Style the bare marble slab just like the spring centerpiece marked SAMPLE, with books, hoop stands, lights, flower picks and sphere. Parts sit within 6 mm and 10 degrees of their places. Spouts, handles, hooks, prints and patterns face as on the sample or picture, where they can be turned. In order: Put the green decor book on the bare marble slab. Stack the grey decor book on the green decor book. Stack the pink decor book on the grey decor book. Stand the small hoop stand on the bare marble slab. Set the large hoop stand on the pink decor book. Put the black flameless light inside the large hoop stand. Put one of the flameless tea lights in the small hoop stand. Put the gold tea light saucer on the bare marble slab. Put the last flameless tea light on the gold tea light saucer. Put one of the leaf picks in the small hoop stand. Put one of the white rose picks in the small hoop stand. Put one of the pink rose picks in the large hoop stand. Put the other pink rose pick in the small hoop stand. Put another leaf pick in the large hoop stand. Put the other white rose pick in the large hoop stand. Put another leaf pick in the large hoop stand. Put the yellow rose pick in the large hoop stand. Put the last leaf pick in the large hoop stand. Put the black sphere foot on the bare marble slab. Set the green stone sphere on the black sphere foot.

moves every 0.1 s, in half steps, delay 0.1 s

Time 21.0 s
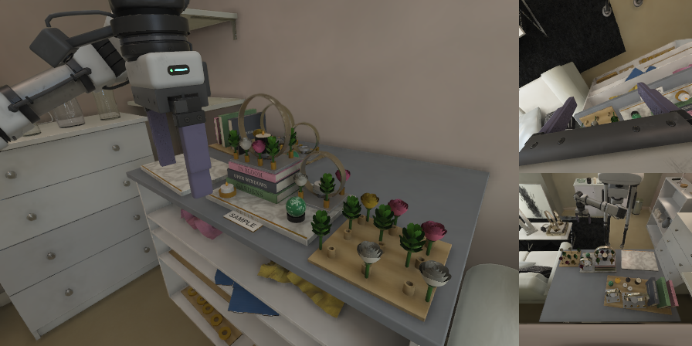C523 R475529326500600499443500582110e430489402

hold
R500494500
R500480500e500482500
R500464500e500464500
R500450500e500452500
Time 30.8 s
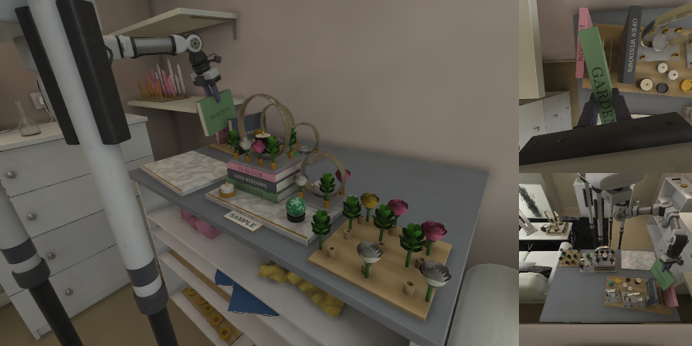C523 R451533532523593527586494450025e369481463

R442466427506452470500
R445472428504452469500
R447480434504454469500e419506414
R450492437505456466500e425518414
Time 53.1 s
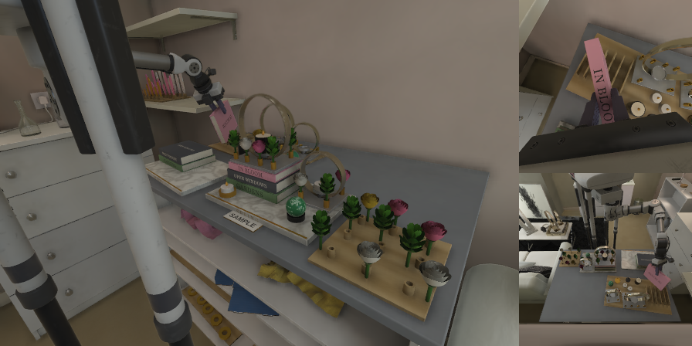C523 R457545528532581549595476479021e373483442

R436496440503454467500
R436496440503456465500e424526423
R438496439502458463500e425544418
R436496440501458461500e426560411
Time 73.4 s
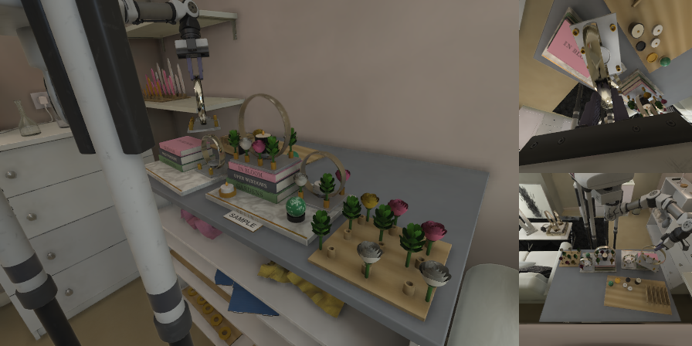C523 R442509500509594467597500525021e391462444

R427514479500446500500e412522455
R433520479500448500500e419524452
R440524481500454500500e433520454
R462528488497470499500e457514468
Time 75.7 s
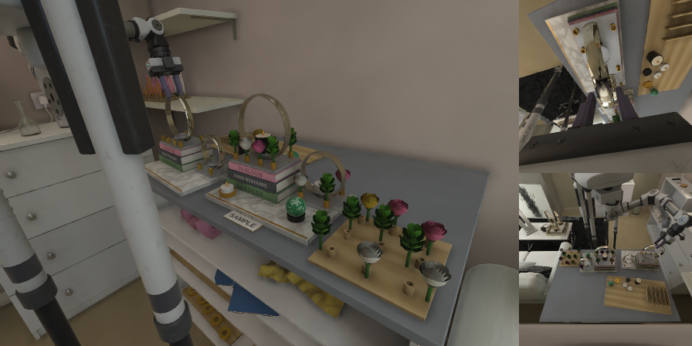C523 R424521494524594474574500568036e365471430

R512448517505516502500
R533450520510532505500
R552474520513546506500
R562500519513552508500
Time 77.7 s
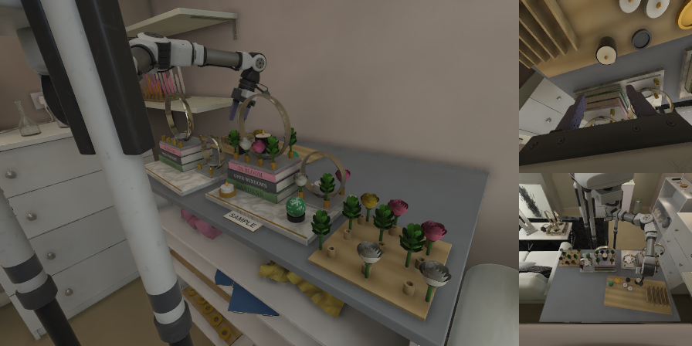C523 R474553508457590490547513413072e425485460

R546560511480548516500
R542554511480544516500
R532542508485534512500
R521528505490522508500
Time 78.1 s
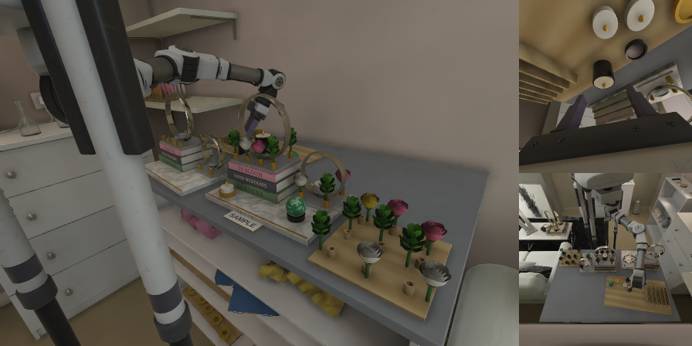C523 R483565510445583494515503401072e444495460

R510514503495512504500
hold
R500500500
hold
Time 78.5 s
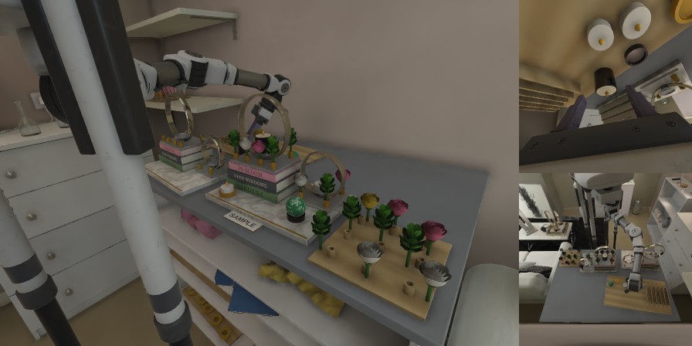C523 R485568511442582496507500400072e450499459

R498502501
R489514500
R478528499
R472538499
R473540497500500500469
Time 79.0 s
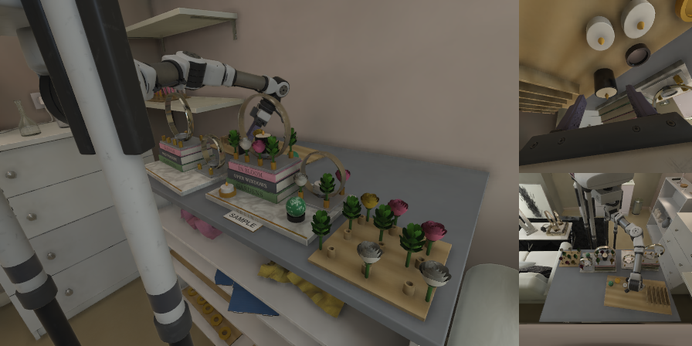C523 R483571511443582496508500400072e448499460

R476536498
R478530499
R487518500
hold
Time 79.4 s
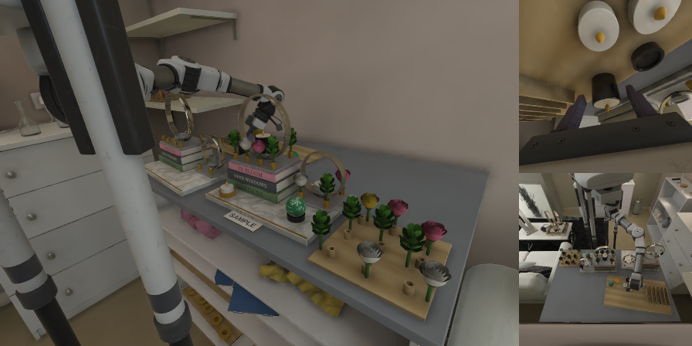C523 R478578510443582496507500400067e443502461

R499500498
hold
R500500500
hold
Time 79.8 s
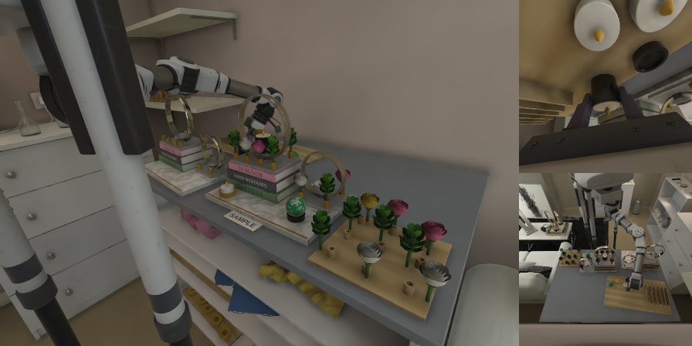C523 R477579510443582496508500400047e442502461

hold
hold
R497482499500498500500
R491462499500496500500
R466446495501486497500
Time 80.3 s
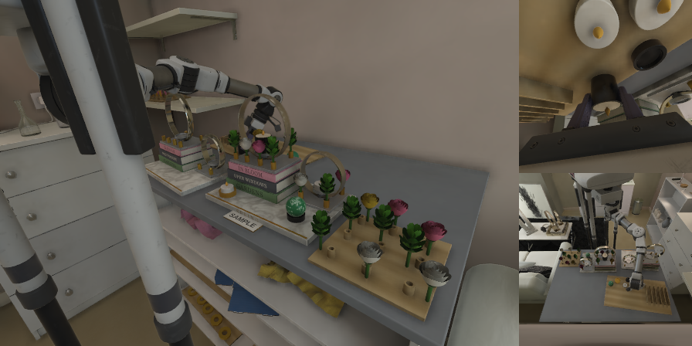C523 R477577510443582495508500400047e442502461

R439440490501476497500
R414434486501466496500e417436500
R403430483501460496500e415430494
R398426483499458498500
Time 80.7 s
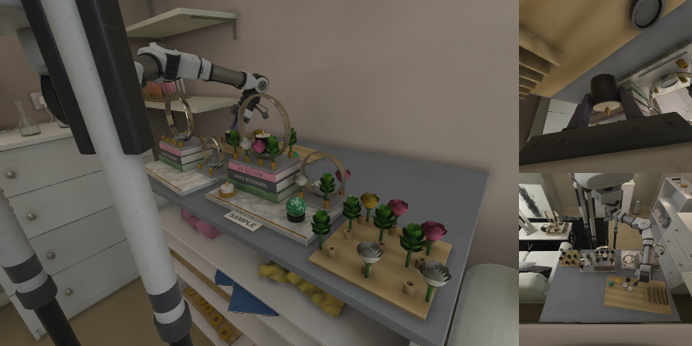C523 R463564508447583486527501404047e430492461

R400426482498458501500
R400426482498458501500
R400430482497458503500
R407446476497464503500
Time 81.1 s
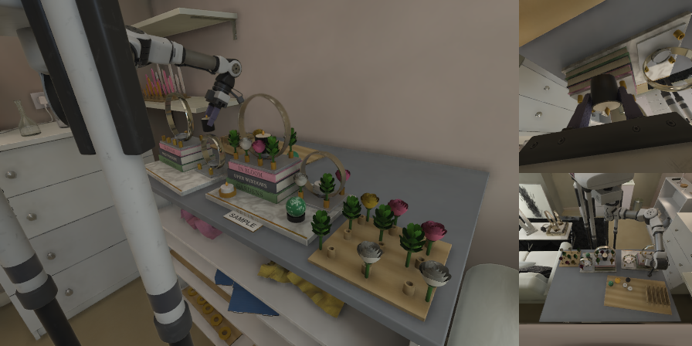C523 R443549504454584470554500416047e411481458

R418468472497474503500
R433496466497486503500
R449518465
R463528468
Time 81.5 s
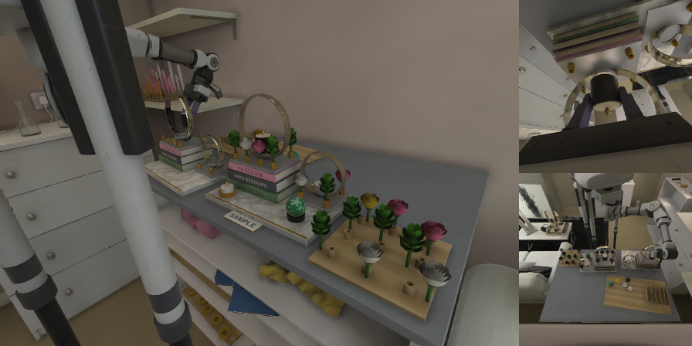C523 R426544498458582461567500426047e398475452

R472524476
R485512486
R496504495
hold
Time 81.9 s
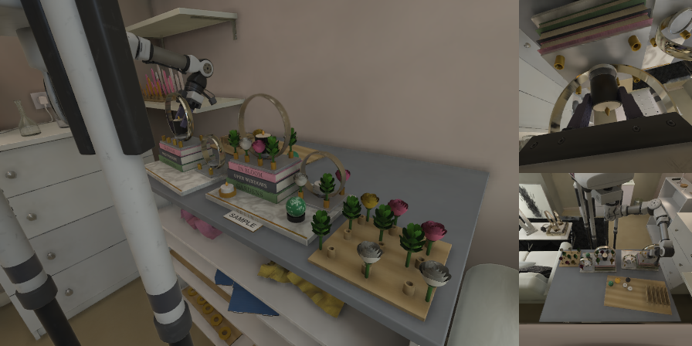C523 R422548494458582461567500426047e391475450

R500500500
R500500500
R500506500
R501514502
R500518500
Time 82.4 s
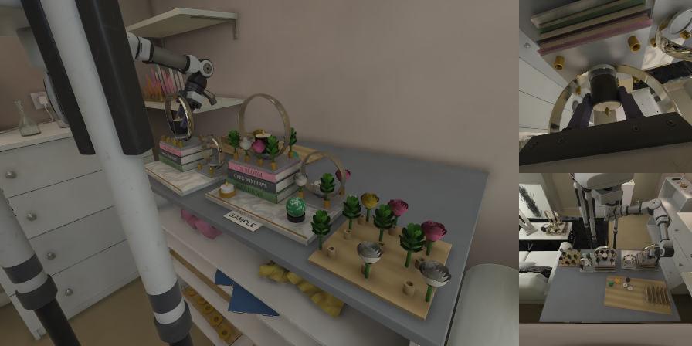C523 R422549494458582461567500426047e391475450

R500514500500498500515
R500508500
R500502500500500500500
hold
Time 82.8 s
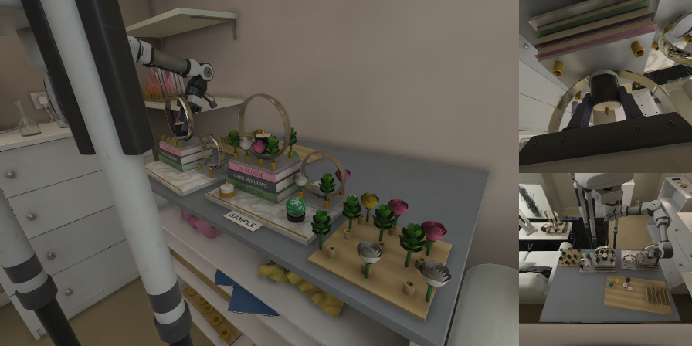C523 R422552494458582461568500427047e391477450

hold
hold
hold
hold
R509484507
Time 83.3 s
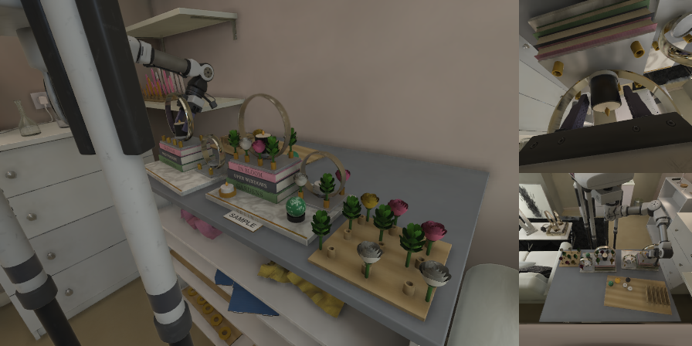C523 R422552494458582461567500426062e391477450

R519466517
R536454523501504497500
R548456523501510496500
R571484515503526490500
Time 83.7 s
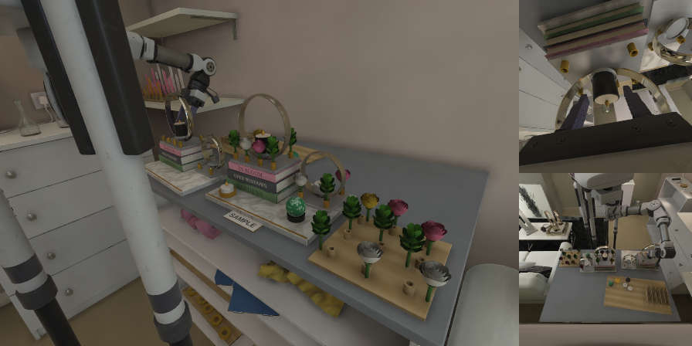C523 R426546497458582462567500426062e394475451

R592518503504542488500
R604540495506552487500
R607544492506554487500
R607544492505556490500
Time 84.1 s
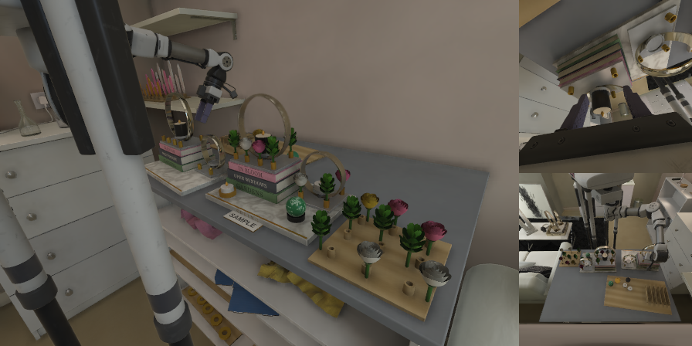C523 R443547498456586475545497411062e403476454

R607544492506556492500
R607546492505556496500
R606544494506556498500
R606544494505556502500
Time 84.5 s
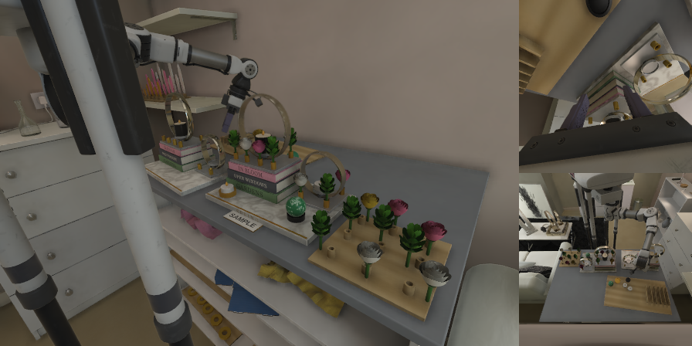C523 R466556496455589497506499400062e415480458

R608542494506556504500
R607542492505556509500
R606542492506554511500
R595536494504550511500
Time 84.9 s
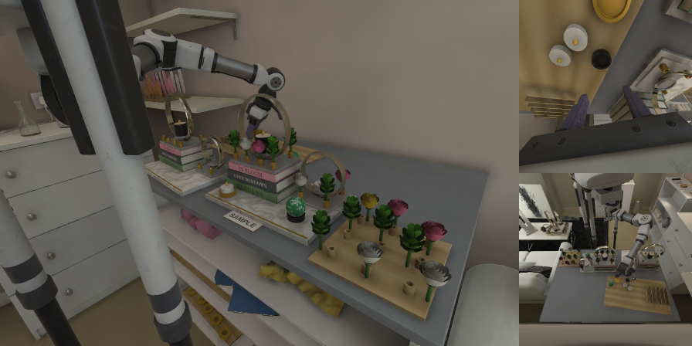C523 R488566495455587518465502406062e432485460

R581530495504542511500
R560522496503530509500
R541514496503520508500
R519508500501510504500
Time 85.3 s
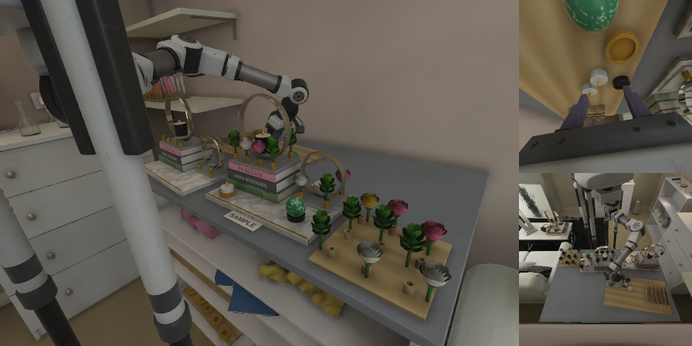C523 R506572494456583534438500421062e449489458

hold
hold
hold
R495510504
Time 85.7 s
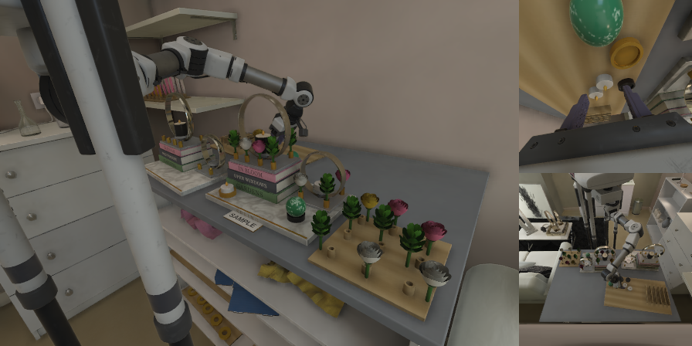C523 R508573494456582537435499424062e451490457

R489520510
R486528514
R484528514502500499468
R485528512
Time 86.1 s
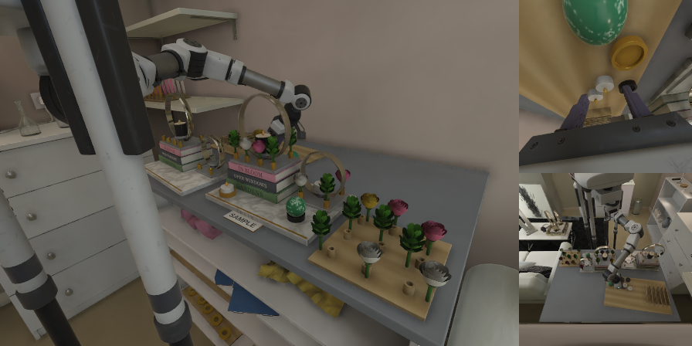C523 R506577495456582537435499424062e450492458

R488522508
R494512506
R497504503
hold
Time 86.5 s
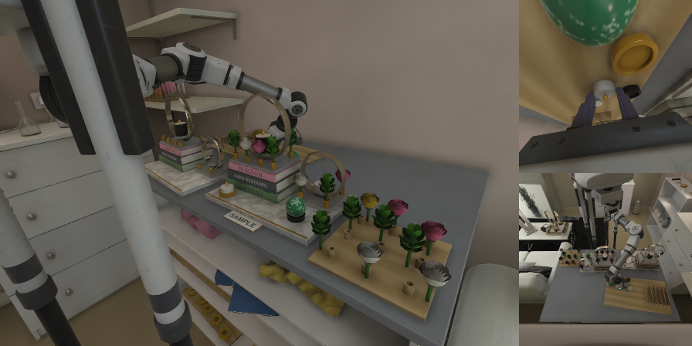C523 R504581497456582537435500424035e449494459

hold
R496484499499498498500
R490466495499492496500
R474460486497474492500
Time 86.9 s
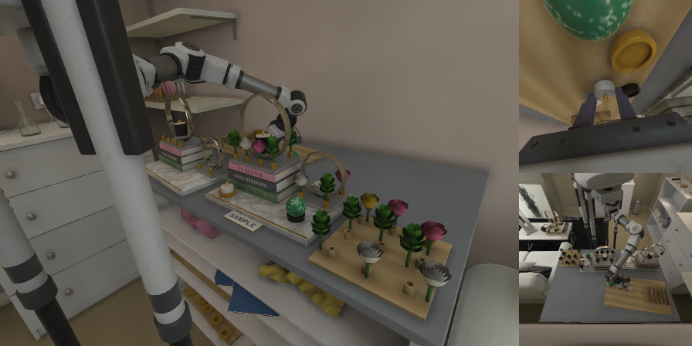C523 R503579497457582537436501423034e448494459

R458470477495456487500
R446476474495446485500
R445476471493444487500
R444476469494442489500
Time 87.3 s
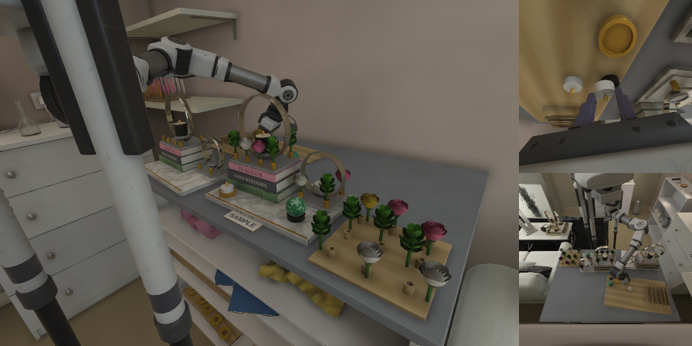C523 R494573492455587520463503407034e440489460

R444476469495442493500
R443478469495442498500
R444476469494442500500
R444476469493440505500
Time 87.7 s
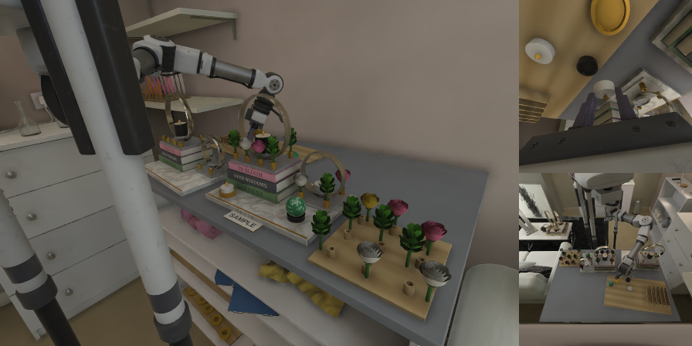C523 R483568486455589498504500400034e428487461

R446476468494442506500
R446478468495442510500
R445482464494444513500
R444492456493448515500
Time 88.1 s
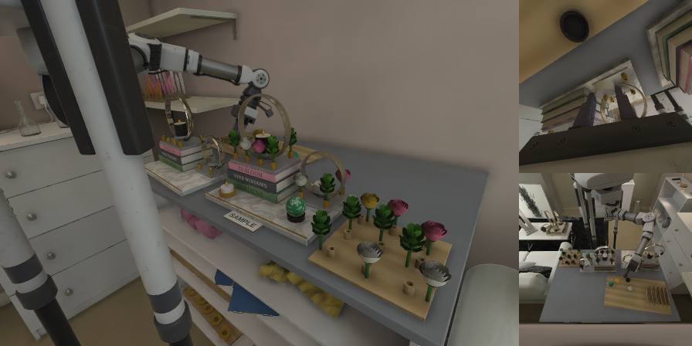C523 R471563479456587476546498411034e418485460

R444506450495456515500
R449520452497474510500
R453530457498490505500
R462530465
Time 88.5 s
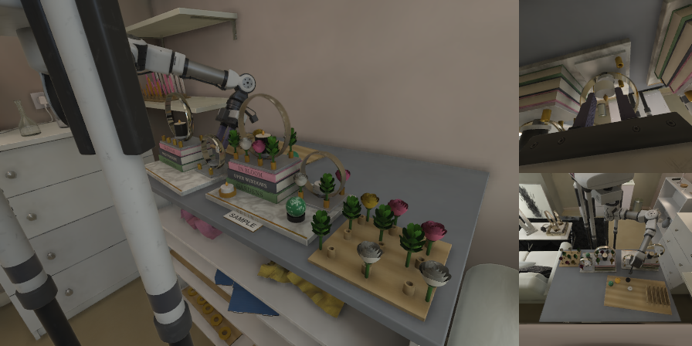C523 R460565469457582462567500426034e408485458

R469526473
R484514484
hold
R500500500
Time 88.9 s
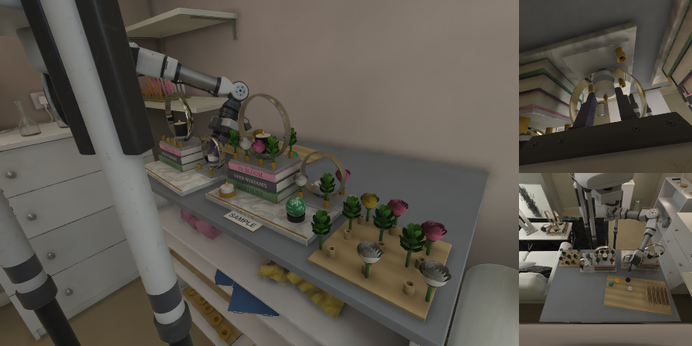C523 R455569464457582461567500426034e402486457

hold
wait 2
R501506502
R501514502
R501518502
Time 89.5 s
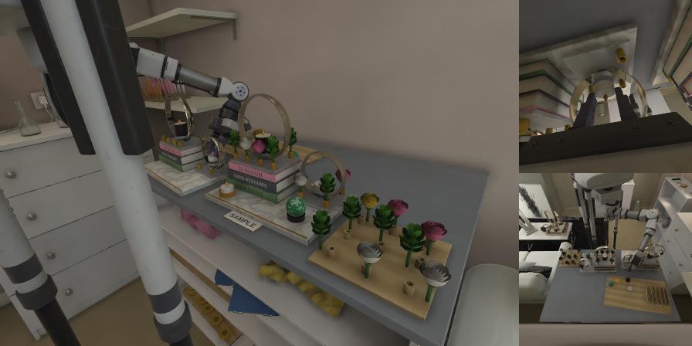C523 R455570464457582461567500426034e402486457

R500514500500500500516
R500508500
hold
hold
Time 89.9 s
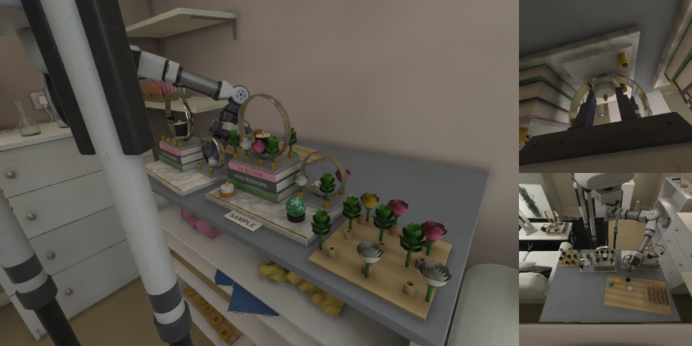C523 R455572464457581461567500426043e403488458

hold
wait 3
R509484507
R520472514
R541466521506500492500
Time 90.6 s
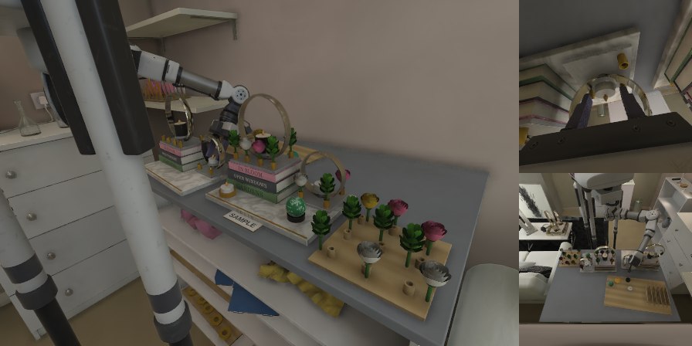C523 R455571465457581461567500426050e403487458

R562474525512502481500
R580492523521504469500
R591512519529506462524
R597522517532508459500
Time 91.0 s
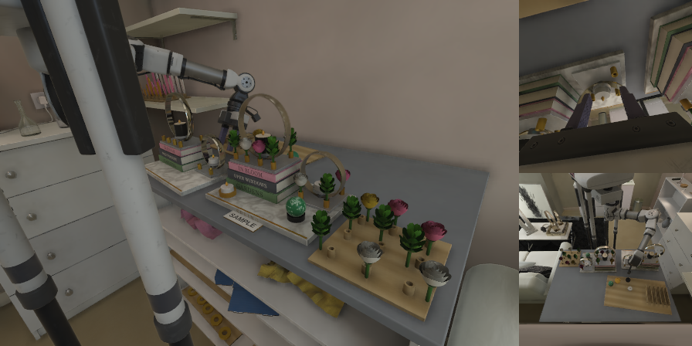C523 R467566470467589469566498425050e406485458

R598522519532508457500
R598520519532508457500
R595518517534506458500
R590516515531506462500
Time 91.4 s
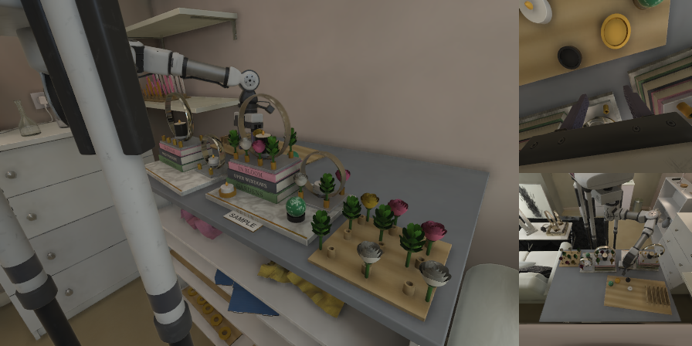C523 R488571474494599491561497421070e406487458

R581514512527506467500
R561512510520506474500
R539508508515504482500
R518504504509500490500
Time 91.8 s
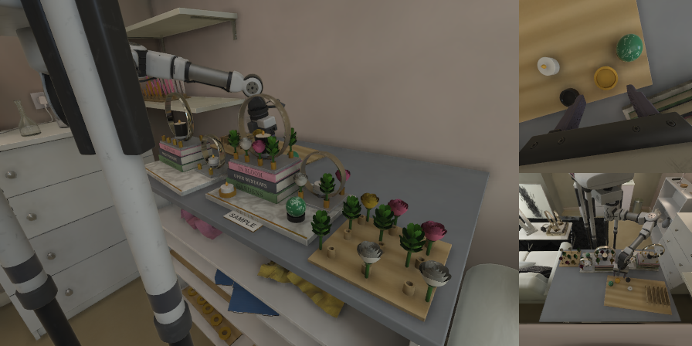C523 R504573476517598510557498418074e408490459

R506500500503500497500
R500500500
hold
hold
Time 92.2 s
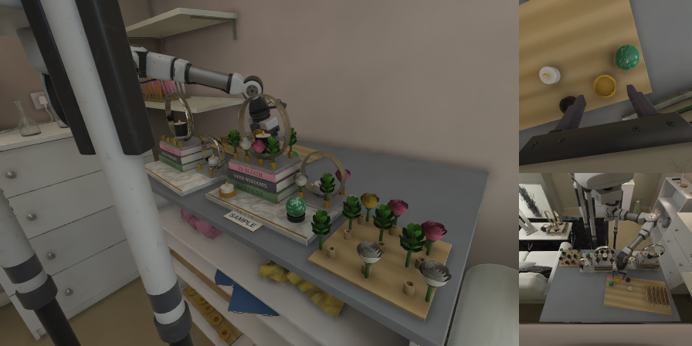C523 R506574477521597514557499418074e408490459

hold
R503512501
R506524504
R506534506
R506536506500500500470
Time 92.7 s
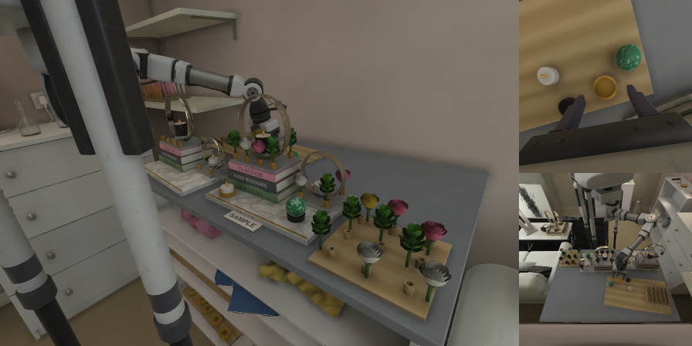C523 R507576477521597514557499418074e408492460

R508532504
R505526502
R503514501
R503506501
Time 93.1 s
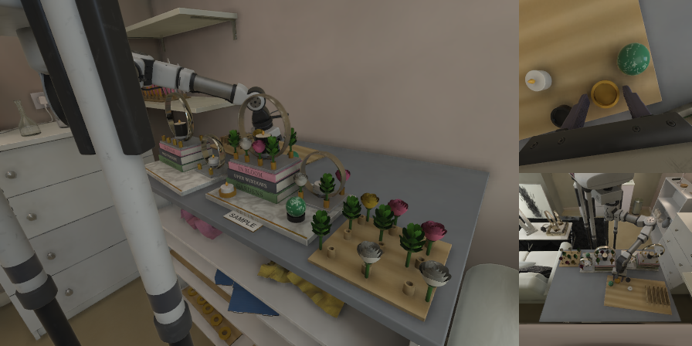C523 R508583478521597513557499418053e411496461

hold
hold
R498484501
R489462500
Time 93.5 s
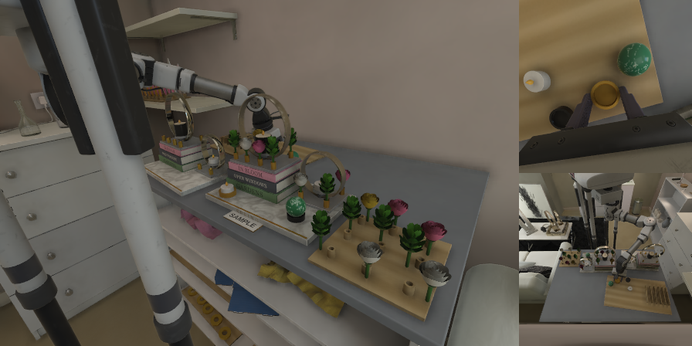C523 R508583478521597514557499418049e411496461

R465438497
R438426492500498500500e436442476
R420416490500496500500
R411412489
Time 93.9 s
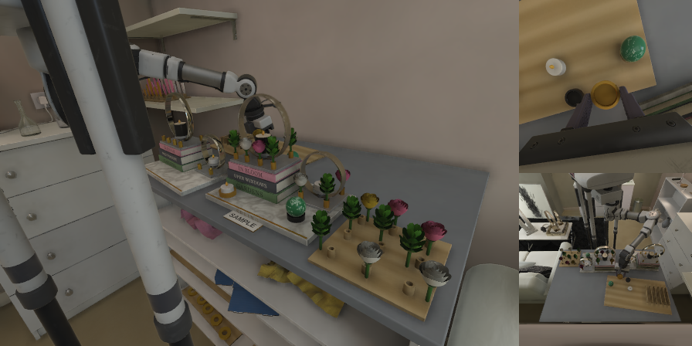C523 R499570477521597514558499418049e403488458

R409410490500498500500
R407410490498496501500e410460443
R407410490498496501500e408490443
R407412490e410494438
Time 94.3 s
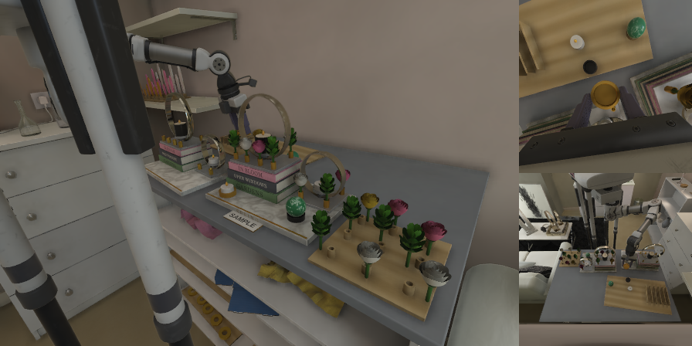C523 R481551475521597515560499420049e384477447

R407412488500498500500e418484431
R407410488500496500500
R409410490
R407410490498496501500
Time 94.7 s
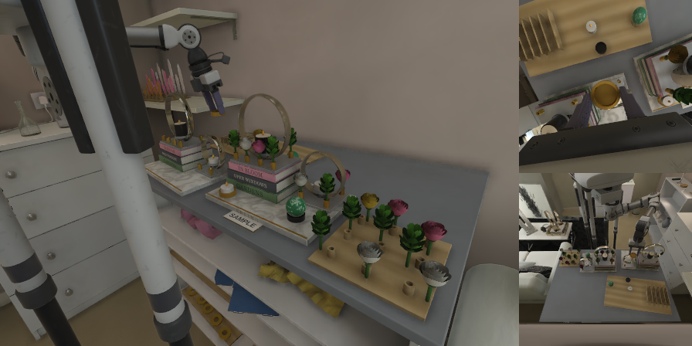C523 R461532473522596516561499421049e366474433

R406412491
R404416492498496501500
R396428494500496500500
R387448499500496500500
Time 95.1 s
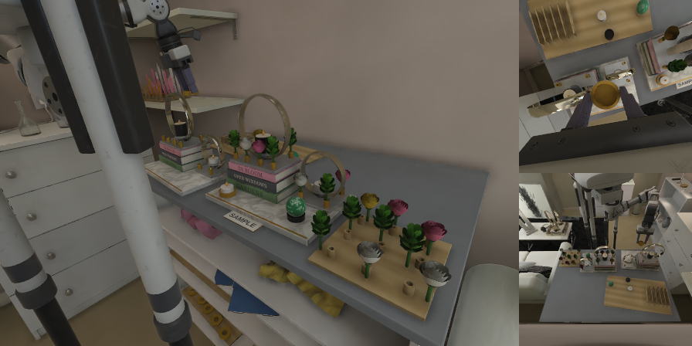C523 R442514472521596516564499423049e355471417

R384488507498496501500
R388530514498494501500
R405572521500494500500
R426596524500496500500
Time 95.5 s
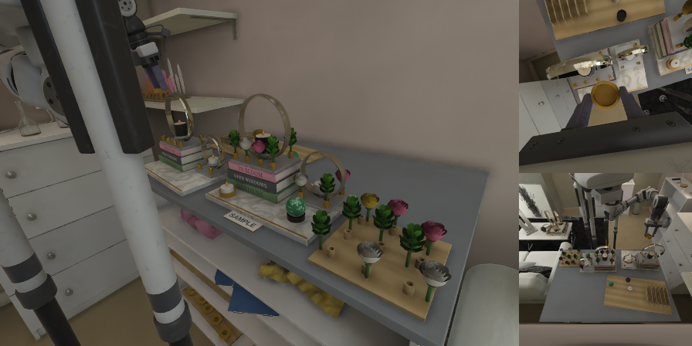C523 R418515473521596516566498425049e345477402

R443610524501496502500
R454616525501496502500
R458618525
R460618525500496500500
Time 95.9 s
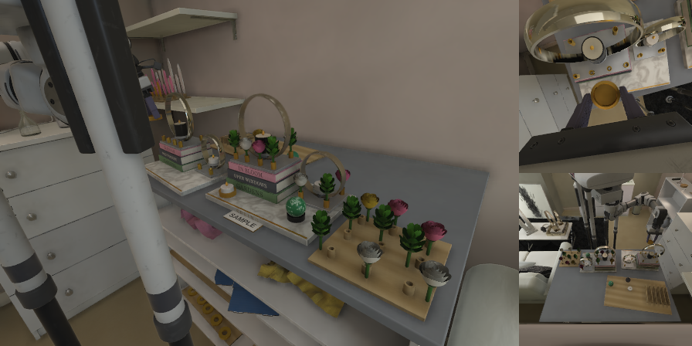C523 R407538478520597517568499427049e340490397

R460616525
R459614523500496500500
R463610522
R469600520
